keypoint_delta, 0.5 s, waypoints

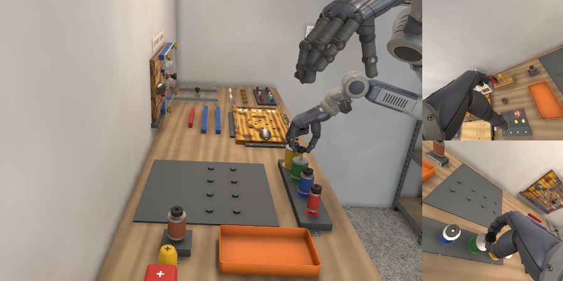R 291 448 964, -1 100 0, -97 -1 23, 21, tips 15 29 124, 23 65 125, 7 65 125, -10 43 56, -22 42 51. L 194 114 525, 0 100 0, 97 0 24, 96, tips 15 12 123, 21 -106 124, 4 -106 125, -13 -107 122, -28 -104 102. Base. Camera 574, 1 41 91, 100 -4 0

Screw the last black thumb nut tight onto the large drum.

R503500500486500504515501497t500509498i500495499m500496498r500499500l500500500 L499500501 B500500500
